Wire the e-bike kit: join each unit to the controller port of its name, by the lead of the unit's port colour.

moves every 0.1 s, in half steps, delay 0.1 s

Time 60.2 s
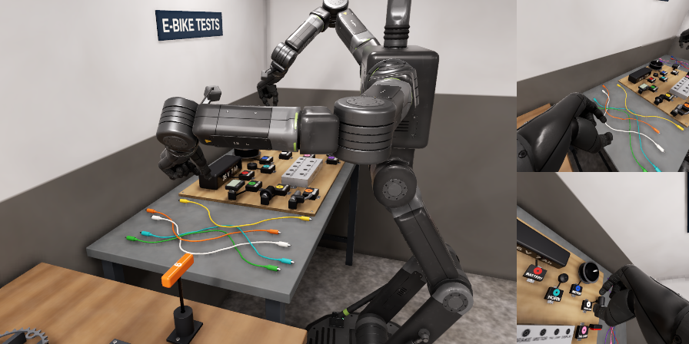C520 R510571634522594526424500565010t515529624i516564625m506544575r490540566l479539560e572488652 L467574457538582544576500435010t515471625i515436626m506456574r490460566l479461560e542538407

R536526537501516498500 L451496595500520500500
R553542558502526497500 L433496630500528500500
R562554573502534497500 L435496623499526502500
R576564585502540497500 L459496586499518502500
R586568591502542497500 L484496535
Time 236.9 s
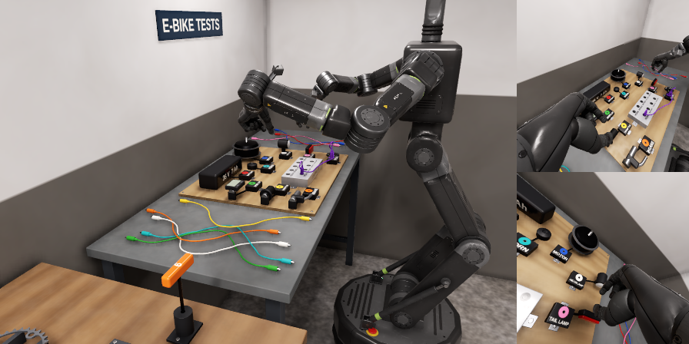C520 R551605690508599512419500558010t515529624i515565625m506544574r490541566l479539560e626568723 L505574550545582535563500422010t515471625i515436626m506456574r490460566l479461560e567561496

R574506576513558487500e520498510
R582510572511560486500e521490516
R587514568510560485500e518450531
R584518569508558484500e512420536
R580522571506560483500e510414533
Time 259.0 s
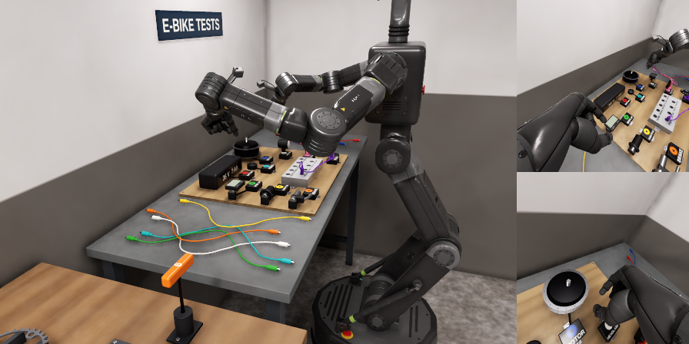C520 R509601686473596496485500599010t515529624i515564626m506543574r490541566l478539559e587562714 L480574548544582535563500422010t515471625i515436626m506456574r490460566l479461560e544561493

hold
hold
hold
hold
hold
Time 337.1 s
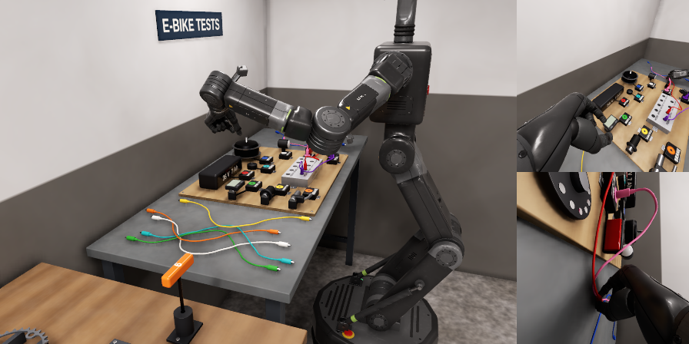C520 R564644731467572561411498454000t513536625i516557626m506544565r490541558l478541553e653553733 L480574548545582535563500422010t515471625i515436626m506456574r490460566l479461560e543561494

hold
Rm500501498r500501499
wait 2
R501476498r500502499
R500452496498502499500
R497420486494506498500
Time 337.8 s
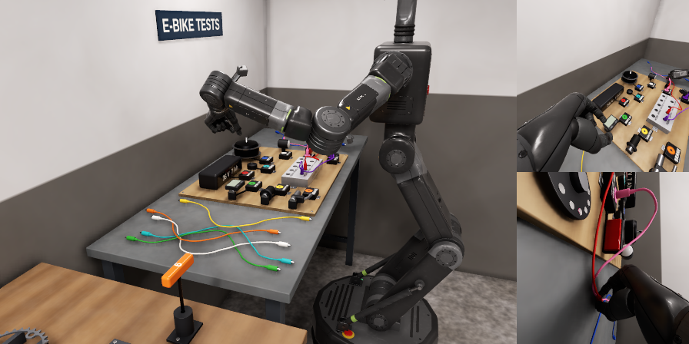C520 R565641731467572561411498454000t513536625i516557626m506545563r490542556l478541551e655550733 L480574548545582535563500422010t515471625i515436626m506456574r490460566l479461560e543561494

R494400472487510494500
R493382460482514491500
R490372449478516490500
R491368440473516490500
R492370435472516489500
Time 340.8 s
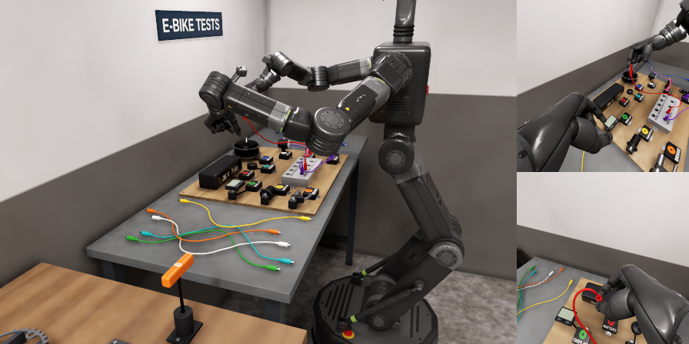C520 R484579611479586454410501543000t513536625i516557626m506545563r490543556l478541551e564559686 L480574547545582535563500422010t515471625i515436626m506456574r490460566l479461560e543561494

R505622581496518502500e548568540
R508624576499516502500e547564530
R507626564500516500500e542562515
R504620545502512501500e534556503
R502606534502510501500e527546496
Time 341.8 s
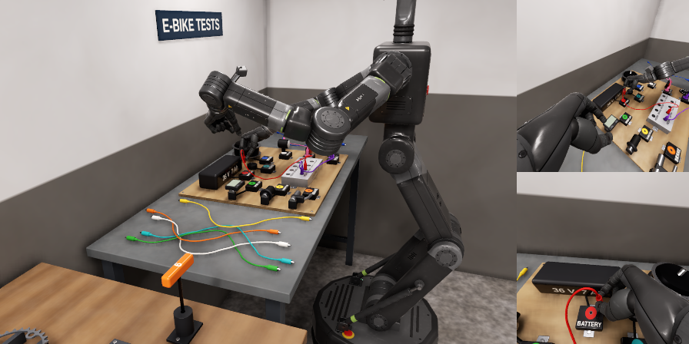C520 R483624633469585458419500559000t513536625i516557626m506545563r490543556l478541551e578580691 L480574548545582535563500422010t515471625i515436626m506456574r490460566l479461560e543561494

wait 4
R504496500
hold
hold
hold
R506504494489500502500
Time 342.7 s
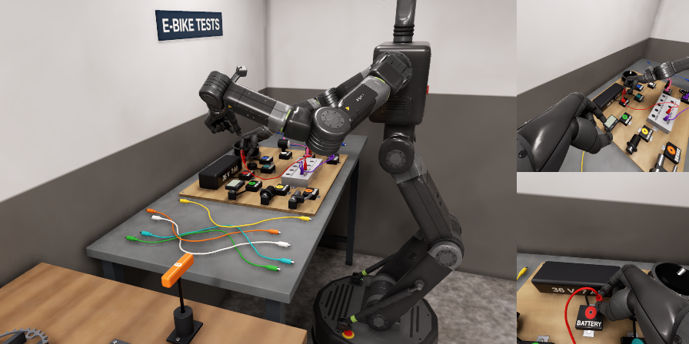C520 R483624632469585458419500559000t513536625i516557626m506545563r490543556l478541551e578580691 L480574548545582535563500422010t515471625i515436626m506456574r490460566l479461560e543561494

R507512485480500506500
R509520479473500509500
R507520481473500509500
R506518490482500505500
R504516498
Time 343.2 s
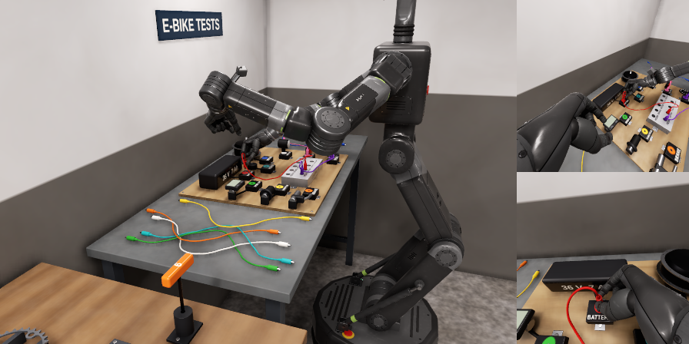C520 R484628628465575443419507559000t513536625i516557626m506545563r490543556l478541551e583586691 L480574548545582535563500422010t515471625i515436626m506456574r490460566l479461560e543561494

R502512501
R502508501
R503506499
R503506499e497498498
hold
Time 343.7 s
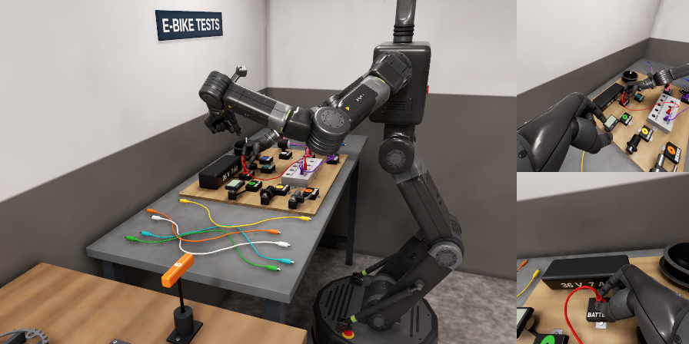C520 R484631628465574443419507559000t513536624i516557626m506545563r490543556l478541551e584587690 L480574548545582535563500422010t515471625i515436626m506456574r490460566l479461560e543561494

hold
R503500502
hold
hold
R502504501
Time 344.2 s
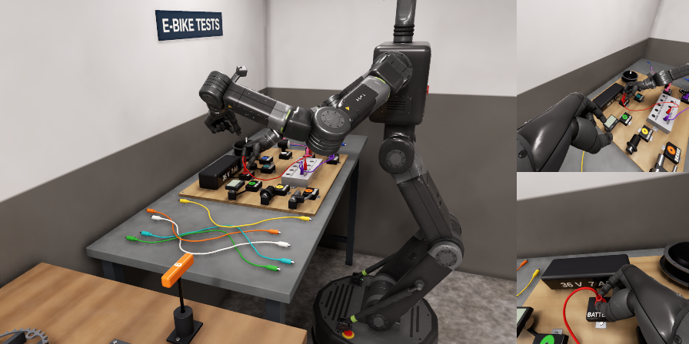C520 R484631628465574443419507559000t513536624i516557626m506545563r490543556l478541551e583587690 L480574548545582535563500422010t515471625i515436626m506456574r490460566l479461560e543561494

R503510502
R504512500
R504514500
hold
hold
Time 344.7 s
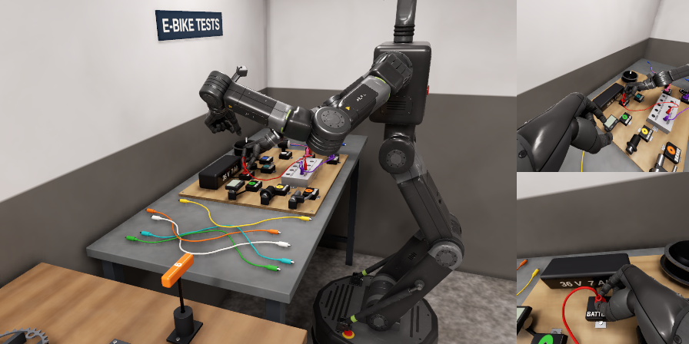C520 R484632628464574443419506559000t514536625i517557626m506545563r490543556l478541551e584587689 L480574548545582535563500422010t515471625i515436626m506456574r490460566l479461560e543561494

hold
R502504501t503517494i503483494
R502498501t499500500i500499500
R502496501t500499500i499501500
R500496500501500498500t499498500i498501500
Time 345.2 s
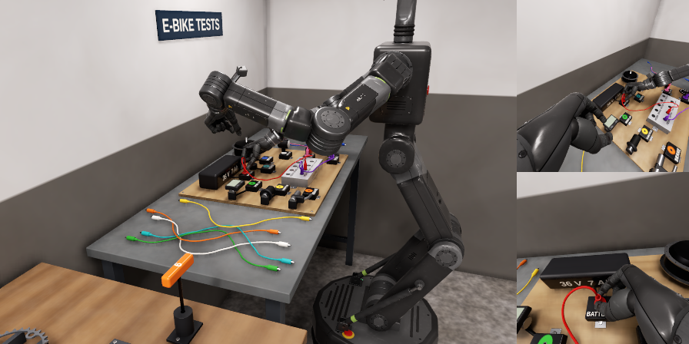C520 R484632628465574443419507559003t514534625i517559627m506545563r490543556l478541551e584587689 L480574548545582535563500422010t515471625i515436626m506456574r490460566l479461560e543561494

R501490498514498493500t500498499i499501499
R502482494528498487500t500498499i500502499
R499474490538498482500t501496500i499505499m500499504r500498504l500499502
R498474489543498478500t501497500r500499504l501497503e439448461
R498476492544498476500i499502500m500498505r500498507l501498505
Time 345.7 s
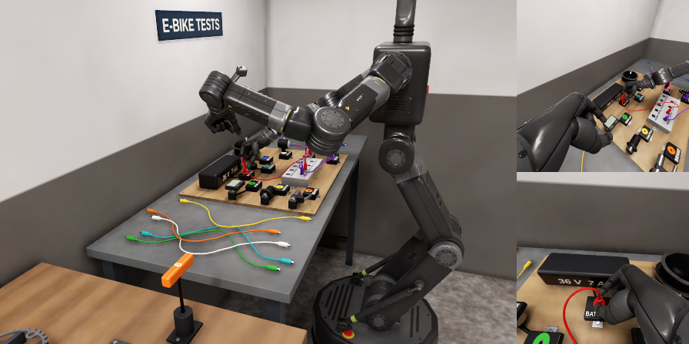C520 R484630627475588461419503559008t514530624i516563625m506544566r490542559l478540553e575581685 L480574548545582535563500422010t515471625i515436626m506456574r490460566l479461560e543561494

R498478492539498480500t501500500m500500506l500500504
R502486497525500487500r500500503l500500503
R503492499m500501504r500500502
Rr500500502l500500502
Rm500500502
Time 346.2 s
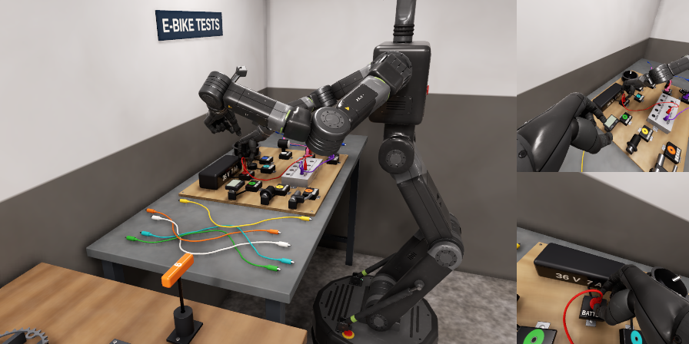C520 R484627627484596478419500559009t515530624i515564626m507543572r490541564l478539558e569575679 L480574548545582535563500422010t515471625i515436626m506456574r490460566l479461560e543561494

Rm500500502r500500502
Rl501500501
hold
hold
R500498500t500503500i500497500
Rt500505500i500495500
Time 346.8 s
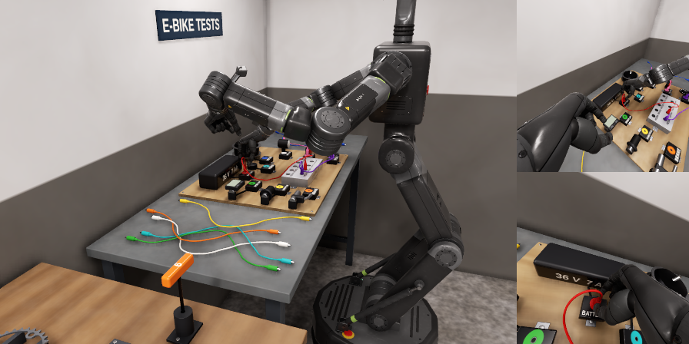C520 R484627627484596478419500559008t515530624i515564626m507543574r490541566l479539560e569575679 L480574548545582535563500422010t515471625i515436626m506456574r490460566l479461560e543561494

R500498500t500505500i501494500
Rt500505500i501495500
Rt500503499i500496499r500500499
Rt501508497i501492497m500500498r500500498l500500498
Rt500501499i500498499m499500500r500499500l500499500
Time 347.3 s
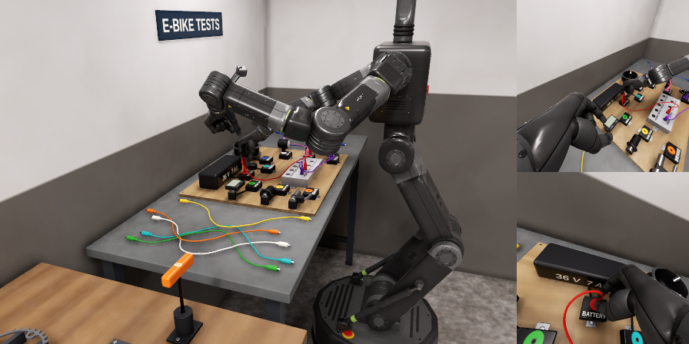C520 R484628626484596478419500559000t515538623i516555625m507544573r490541565l479539559e569575679 L480574548545582535563500422010t515471625i515436626m506456574r490460566l479461560e543561494

Rt500505499i501494499m500500499r500500499l500500499
Rt500506499i501493498m500500497r500500497l500500497
Rl501500497
R502500501t501507498i501492497m500500497r500500497l501501497
R502504501t501506498i501493498m500500497r500500497l501501498
R503508502t501505498i501494498m500500497l500500498
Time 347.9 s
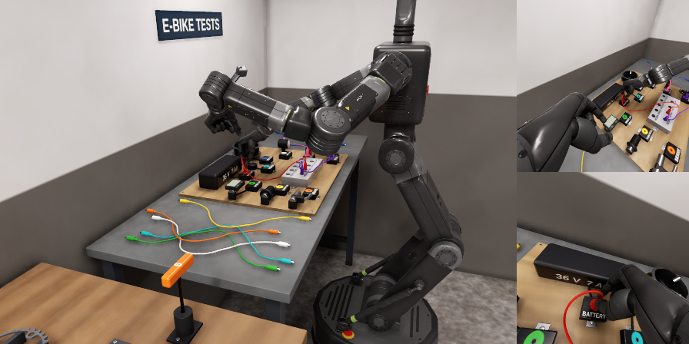C520 R483628626484596478419500559000t515539624i516555625m506544570r490540562l479540555e569575678 L480574548545582535563500422010t515471625i515436626m506456574r490460566l479461560e543561494

R504510500m500500497r500500497l500500498
Rm500500497r499501498l500501498
Rt500508498i501492497
Rt501512496i502488495m500501498r500501498l500501499
Rt501513496m500501498r500501498l500501499
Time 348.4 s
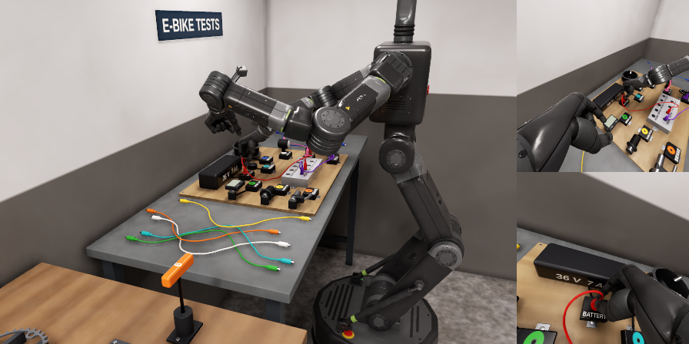C520 R483628626484596478419500559000t516538624i516554625m507544565r490541558l479541552e569575678 L480574548545582535563500422010t515471625i515436626m506456574r490460566l479461560e543561494

Rm500501498
Rm500500498r500501499l500501499
Ri502487495r500501499
R505510503i502488496
R506514502
R506518502t501511496i502489496
R506520502t501509497i502491496
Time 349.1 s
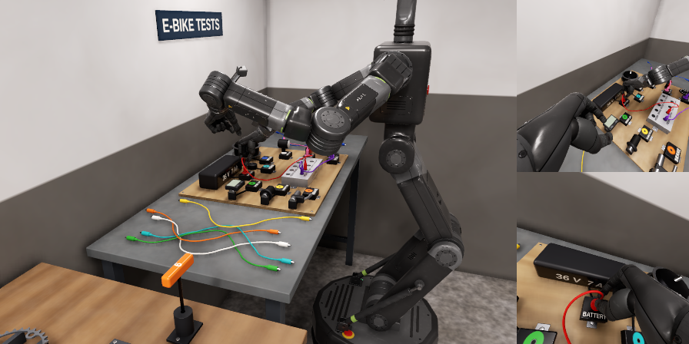C520 R483629626483596478419500559000t515539624i516554625m507545563r490543556l478542551e569575678 L480574548545582535563500422010t515471625i515436626m506456574r490460566l479461560e543561494

R506522502t500507498i501492497
R509524501i501493498
R509522501t500509497i501490497
Rt500510497i501490496
Rt500508498i501491497
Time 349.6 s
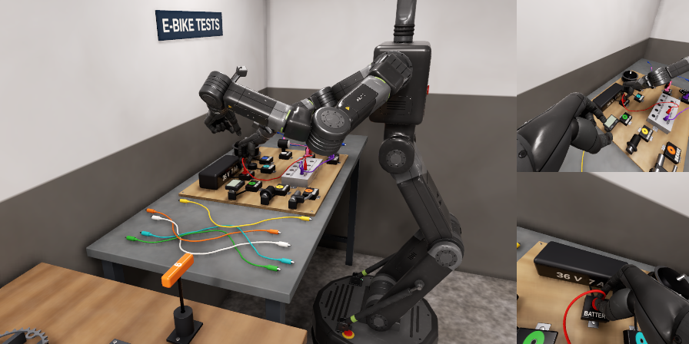C520 R483630626483596477419499559000t516540624i516553625m507545563r490543556l478542551e569576678 L480574548545582535563500422010t515471625i515436626m506456574r490460566l479461560e543561494

Rt500506498i501494498
Rt500504499i501495499
Rt499503499i500496499m500500502r500500501l500499501
Rt499502499i500497499m500500503r500500502l501499502
Rt499501500i500498500m500499504r500499503l501499503
R509512504m500499504r500499503l501499503
R508506503t499501500i500499500m500499504r500499503l500499503
R507502504r500499503
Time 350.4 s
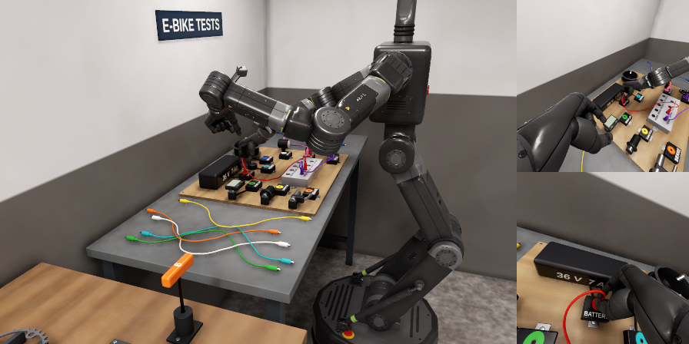C520 R483630626483596477419499559000t516539624i517554626m507544568r490541560l479540554e569576678 L480574548545582535563500422010t515471625i515436626m506456574r490460566l479461560e543561494

R505496503i500499499m500500502l500499502
Rt499500500m500500502r500500502
R506496502
Rl500500501
Rm500500501
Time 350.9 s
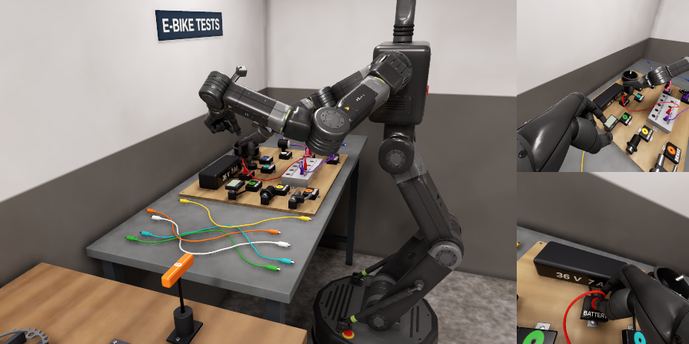C520 R484629626484596478419500559000t516538624i516555626m507543572r490541563l478539557e569576678 L480574548545582535563500422010t515471625i515436626m506456574r490460566l479461560e543561494

hold
Ri500499500r500499501
Rt499496500i499503500m500500501l501500501
Rt500492500i499508500m500500502r500500502l501500502
Rt500491500i499509500r500500502
Ri499507500
hold
Ri500501500
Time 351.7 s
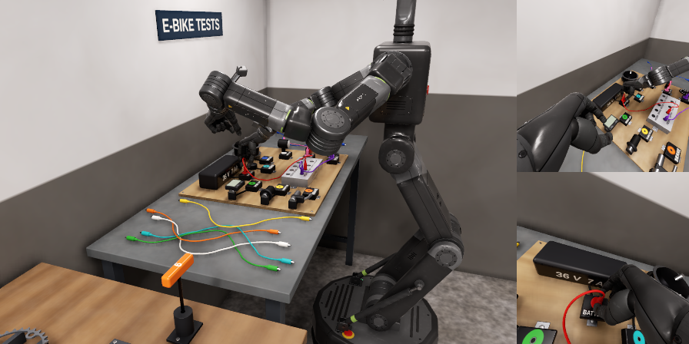C520 R484629626484596478419500559010t515530624i515564626m507543574r490540566l479539559e569576678 L480574548545582535563500422010t515471625i515436626m506456574r490460566l479461560e543561494

hold
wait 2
R505486503 L506496502499498502500
R508462510e494482517 L509494501496492507500
R513432520499498502500e495470537 L513490499492486509500
R522410533497494501500e502462556 L519488500487482513500
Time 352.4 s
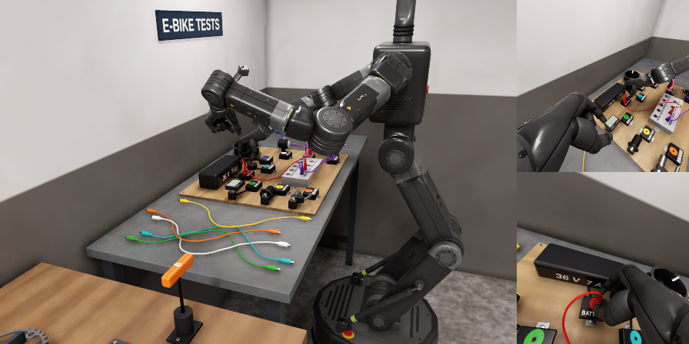C520 R485623628484596477419500558010t515529624i515565626m507543574r490540566l479539559e569573682 L481574548540585535566500425010t515471625i515436626m506456574r490460566l479461560e545561491

R533394548496488502500e516460575 L522486500485476516500
R544384564493482503500e530456593 L523486501482472517500
R554388582492478505500e549458608 L524486499479470518500
R561404597491476503500e569464614 L525486502479470518500
R568424608491474503500e590466615 L525486502478472516500e543428463
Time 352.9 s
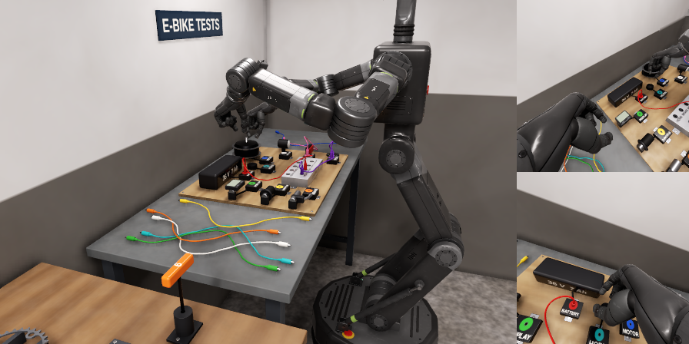C520 R495598643485594470411500546010t515529624i515565626m507543574r490540566l479539559e578564705 L485571547521594528582499442010t515471625i515436626m506456574r490460566l479461560e557549479

R576440615491474503500e608468613 L524486504477472514500e532444476
R579452622491474503500e624468603 L524486504477472514500e520466487
R581462626489476502500e634468591 L522486502475470513500e512478493
R581468626489476502500e638464574 L523486501475470510500
R582474624489476502500 L521486501475470510500
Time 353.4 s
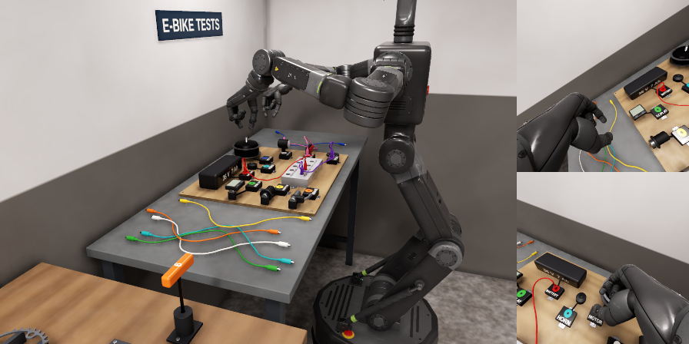C520 R514587672489591460404501527010t515529624i515565626m507543574r490540566l479539559e608556728 L489569547505599512593500463010t515471625i515436626m506456574r490460566l479461560e562539476

R581474626489474502500 L521486501473470509500
R581474626489476502500 L521488501474470507500
R580474627490476501500 L521488501473470504500
R579476625488476500500 L519488503475470503500
R577474624488474500500 L519488503473470502500
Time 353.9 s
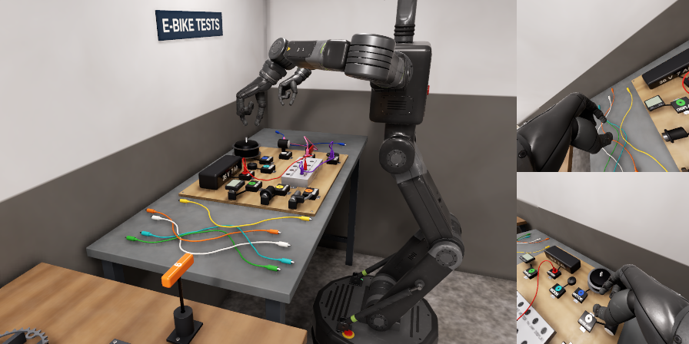C520 R535580705498587450400501506010t515529624i515565626m507543574r490540566l479539559e636548735 L495566546499599488600499490010t515471625i515436626m506456574r490460566l479461560e560510481

R577474624488474500500 L518490502473470502500
R573474616491476499500 L515490503476472501500
R568478605491478499500 L513490501477474499500
R556480586493480500500 L512492500479478499500
R545486567494484498500 L508494498484484499500
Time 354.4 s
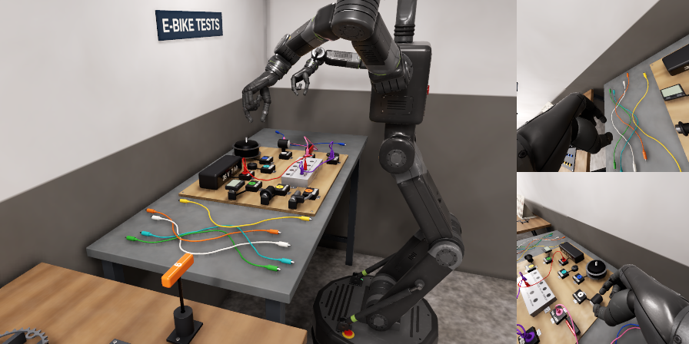C520 R551575729506583444401500489010t515529624i515565626m507543574r490540566l479539559e644545735 L498564546503595470599500510010t515471625i515436626m506456574r490460566l479461560e554490496

R528490542497490498500 L506496499491490499500
R512494518
L499500497498498499500
R500496496 L500500496
hold
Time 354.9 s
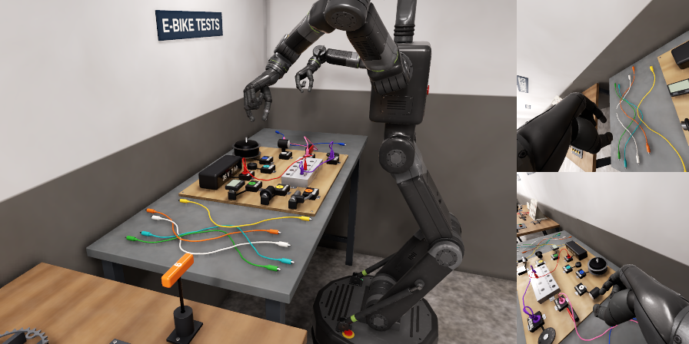C520 R555574734509582443401501485010t515529624i515565626m507543574r490540566l479539559e643545735 L499563546505594466599500515010t515471625i515436626m506456574r490460566l479461560e552487500

L501498498
hold
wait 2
R499500497 L498500496
R498500496 L499502494
L499502494
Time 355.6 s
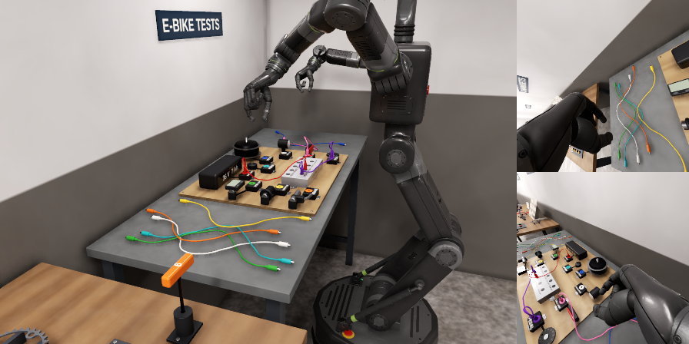C520 R555574734509582443401501485010t515529624i515565626m507543574r490540566l479539559e643545735 L499564546505594466599500515010t515471625i515436626m506456574r490460566l479461560e553487499

hold
hold
hold
B502496498
B506485493
R499500502 B511471486
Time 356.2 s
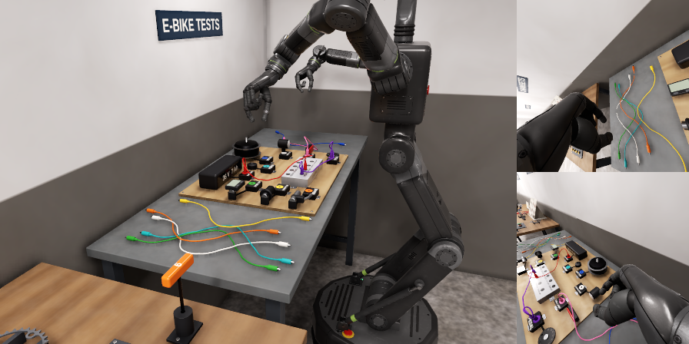C520 R555573735509582444401501486010t515529624i515565626m507543574r490540566l479539559e644545738 L498564547505594466599500514010t515471625i515436626m506456574r490460566l479461560e552488502

L500496512 B515462481
B515463481
B512472486
hold
B501498499
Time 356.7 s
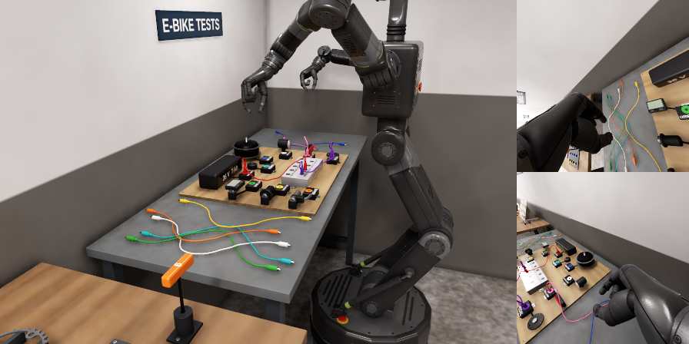C520 R562576760506581442400501491010t515529624i515565626m507543574r490540566l479539559e651545753 L495563575503593464600500509010t515471625i515436626m506456574r490460566l479461560e547488522

hold
B500500499
B501498498
B502495497
B502494497
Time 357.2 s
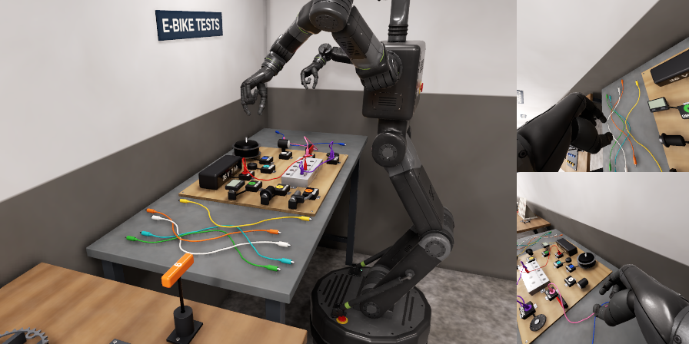C520 R563574756506582443400501491010t515529624i515565626m507543574r490540566l479539559e651545753 L495564572503594466600500509010t515471625i515436626m506456574r490460566l479461560e546488523

B503493498
B503493497
B503493497
B503493496
B503492496
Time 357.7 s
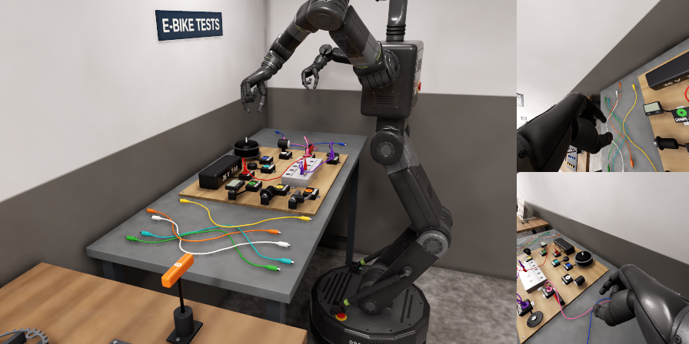C520 R565574761505582443400501492010t515529624i515565626m507543574r490540566l479539559e653545756 L495564577503594466600500508010t515471625i515436626m506456574r490460566l479461560e545488527

B504491495
B504490495
B504490495
B504490495
B504490495
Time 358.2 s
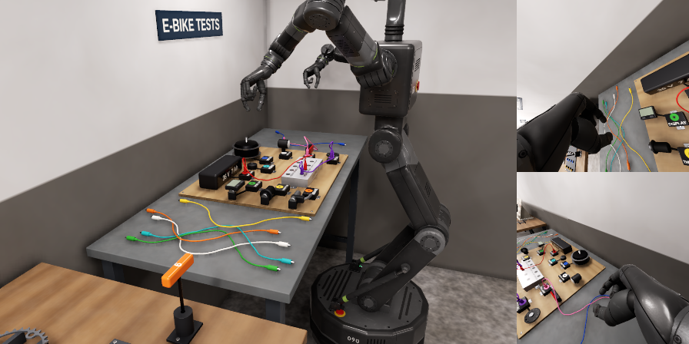C520 R567574768504582443400501494010t515529624i515565626m507543574r490540566l479539559e656545761 L494564586502594465600500506010t515471625i515436626m506456574r490460566l479461560e544488534

B504490495
B504490495
B505490495
B505489495
B504489495
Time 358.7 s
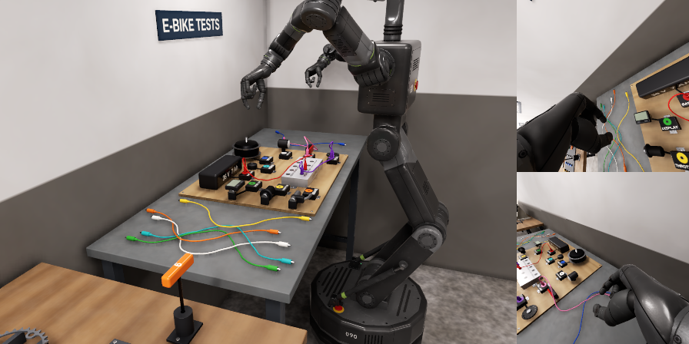C520 R570574774503582443400501496010t515529624i515565626m507543574r490540566l479539559e658545766 L494564593501594465600500504010t515471625i515436626m506456574r490460566l479461560e543488541

B504490495
B504490495
B504491495
B503491495
B503492495
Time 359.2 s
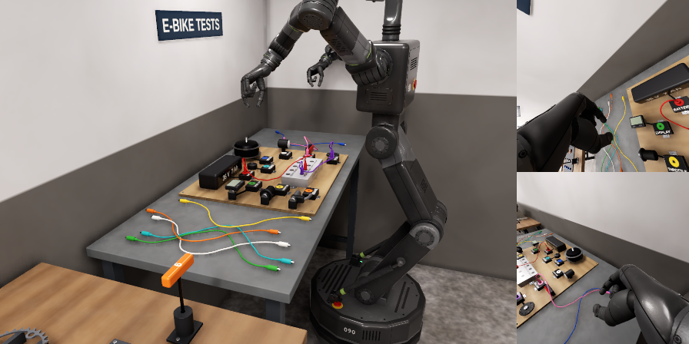C520 R573574781502582443400501498010t515529624i515565626m507543574r490540566l479539559e661545771 L494564601501594465600500502010t515471625i515436626m506456574r490460566l479461560e541488548

B503492496
B503493497
B503493497
B503494497
B502495497
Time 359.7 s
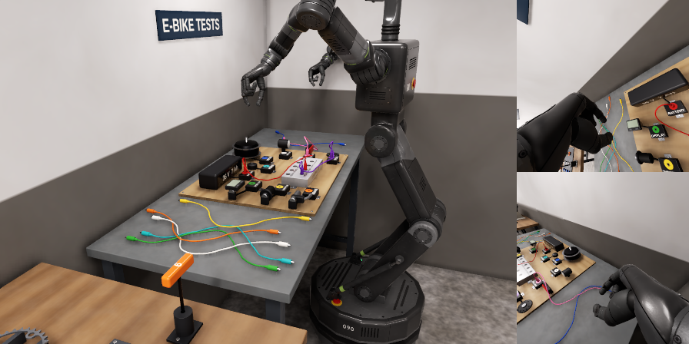C520 R576574785501582443400501499010t515529624i515565626m507543574r490540566l479539559e663545774 L494564607500594465600500501010t515471625i515436626m506456574r490460566l479461560e541488553

B502496498
B501497498
B501498499
B501498499
hold
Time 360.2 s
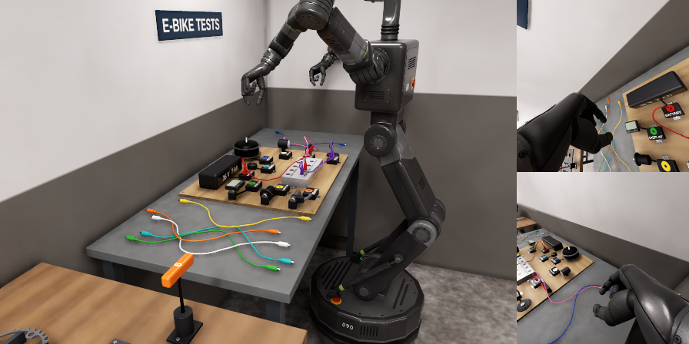C520 R577574787501582443400501500010t515529624i515565626m507543574r490540566l479539559e664545776 L494564609500594465600500500010t515471625i515436626m506456574r490460566l479461560e540488555

hold
hold
hold
hold
hold
hold
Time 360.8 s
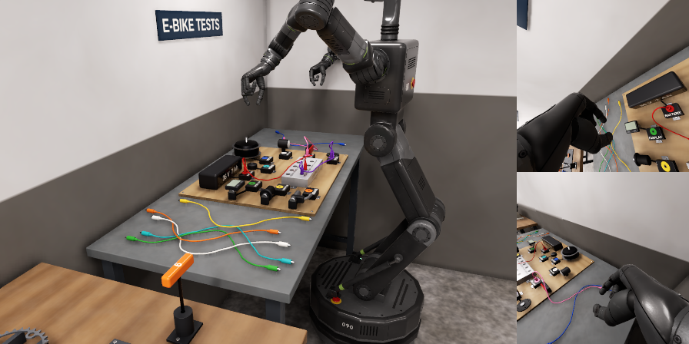C520 R577574787501582443400501500010t515529624i515565626m507543574r490540566l479539559e664545776 L494564609500594465600500500010t515471625i515436626m506456574r490460566l479461560e540488555

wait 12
R481498474500494500500 L509514482498490499500
R460498448500486500500 L518530464496476500500
R435498416500478500500 L528548442494464498500
R422496400500472500500 L534558429491454499500
R412496389502470501500 L540570416491446499500
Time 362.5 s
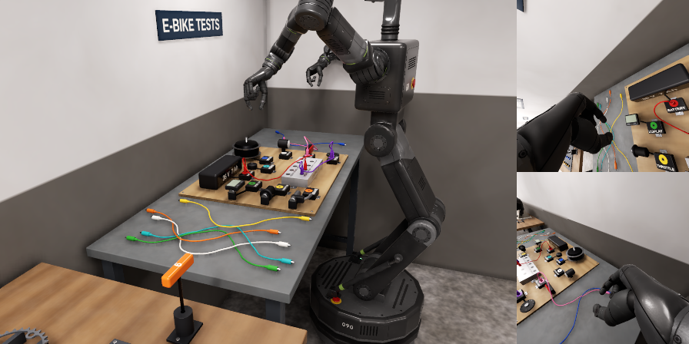C520 R569574777507582443401501490010t515529624i515565626m507543574r490540566l479539559e656549777 L498570602507593463599500517010t515471625i515436626m506456574r490460566l479461560e539489555

R412496389501470503500e409520501 L544576409491442496500
R415498388499470502500e405516496 L546580406492440495500
R419496393500472500500 L549580405490438494500
R433498409500476500500 L549580405490438494500
R451496433500482500500 L549580405491438492500
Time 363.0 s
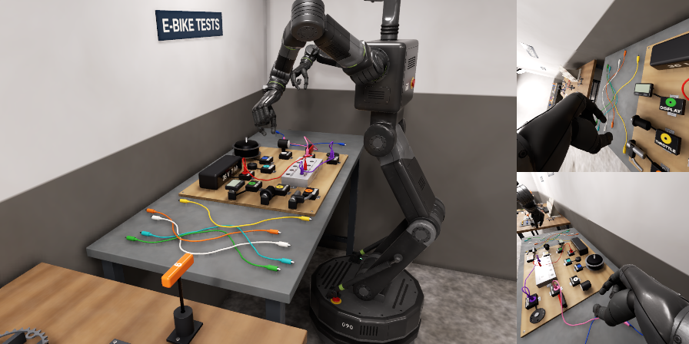C520 R548574751520582446406500465010t515529624i515565626m507543574r490540566l479539559e633553775 L509589580528589465578500562010t515471625i515436626m506456574r490460566l479461560e534499552

R474498462 L549582405491438492500
L550582408492440490500
L550584408494440491500
L548586410497440491500
L546588411497440491500
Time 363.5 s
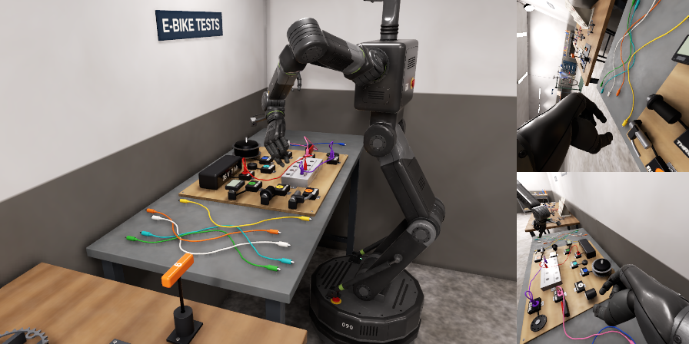C520 R543574744524582448408500460010t515529624i515565626m507543574r490540566l479539559e628554774 L522609558550585480537500593010t515471625i515436626m506456574r490460566l479461560e536514542

L545588412497440491500
L542584420497444491500
L536574433498452492500
L528558449500464493500
L520538465500474496500
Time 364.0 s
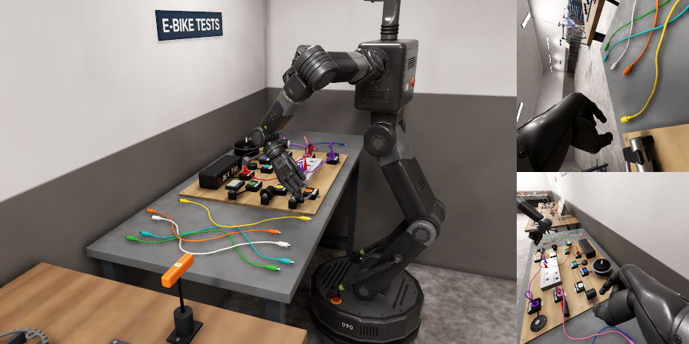C520 R543574744523582448408500460010t515529624i515565626m507543574r490540566l479539559e628554774 L531630540560580505492500600010t515471625i515436626m506456574r490460566l479461560e543532533

L511520483
L505506496
L502498501499500502500
L501496503
hold
